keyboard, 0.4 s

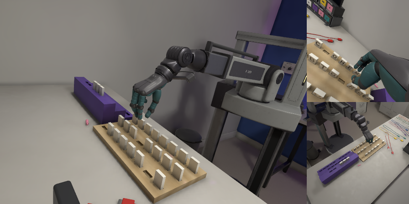R 10 254 592, -5 100 -5, -78 -7 -62, 19, tips 15 30 122, 23 65 123, 6 64 123, -9 32 79, -18 33 70. Base. Camera 1200, 6 33 94, 99 -17 0

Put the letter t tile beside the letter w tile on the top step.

> d53 f33 s67 i1 e1 l1
